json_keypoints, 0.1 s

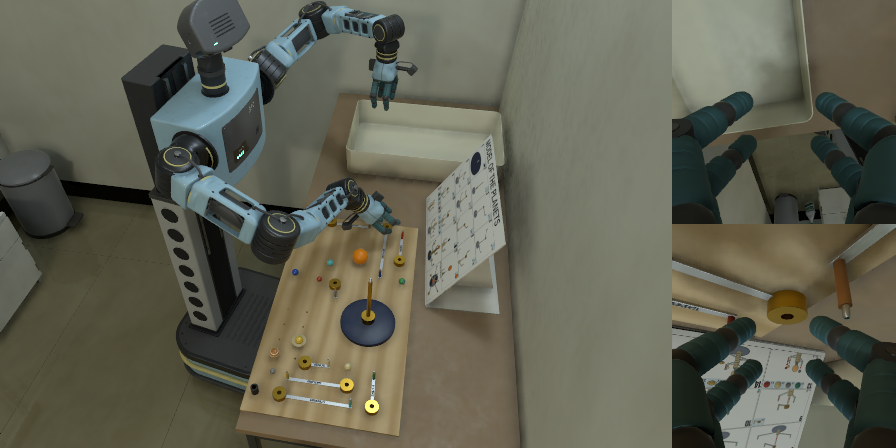R 494 102 49, 48 47 -74, -70 72 0, 37, tips 18 -27 130, 19 26 131, -19 25 130, -19 -25 130. L 387 371 272, 0 0 -100, 0 -100 0, 43, tips 19 30 131, 19 -29 131, -19 -29 131, -19 29 131. Base. Camera 738 -1008 1175, -24 66 -71, 94 34 0
{"right": {"points": [436.7, 46.4, 138.8, 513.9, 81.9, 49.4, 474.4, 122.5, 49.4], "thumb": [18.1, -27.1, 130.4], "index": [18.6, 25.7, 130.5], "middle": [-18.6, 24.9, 130.3], "ring": [-18.6, -25.2, 130.4]}, "left": {"points": [386.9, 371.6, 391.6, 386.6, 340.0, 271.7, 386.6, 402.8, 271.6], "thumb": [18.6, 29.6, 131.0], "index": [18.6, -29.4, 131.0], "middle": [-18.6, -29.4, 131.0], "ring": [-18.6, 29.4, 131.0]}, "base": [0.0, 0.0, 0.000]}

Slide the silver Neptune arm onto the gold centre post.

{"right": {"points": [441.5, 54.6, 125.0, 520.9, 88.0, 35.7, 477.2, 132.8, 35.7], "thumb": [19.1, -29.2, 130.7], "index": [18.6, 29.7, 130.8], "middle": [-18.6, 29.9, 130.5], "ring": [-18.6, -29.2, 130.6]}, "left": {"points": [387.0, 371.8, 391.4, 386.8, 340.2, 271.5, 386.8, 403.1, 271.4], "thumb": [18.6, 29.5, 131.3], "index": [18.6, -29.4, 131.5], "middle": [-18.6, -29.4, 131.5], "ring": [-18.6, 29.4, 131.5]}, "base": [0.0, -0.1, 0.000]}
